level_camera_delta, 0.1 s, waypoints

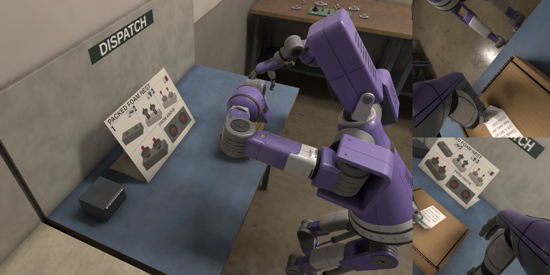R 249 779 1205, 0 100 0, -97 0 25, 67, tips 15 6 125, 21 88 126, 5 89 125, -13 89 122. L 197 847 1057, -30 74 60, -83 -51 21, 0, tips 16 -40 124, 18 -50 125, 6 -45 63, -10 -43 56. Base. Camera 1840, 0 67 74, 100 0 0

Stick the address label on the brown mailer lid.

R500500500500500500499t500500500i500500500m500500500r500499500 L500505500498500495500t503489496i501510495m500500500r500501501 B500501500
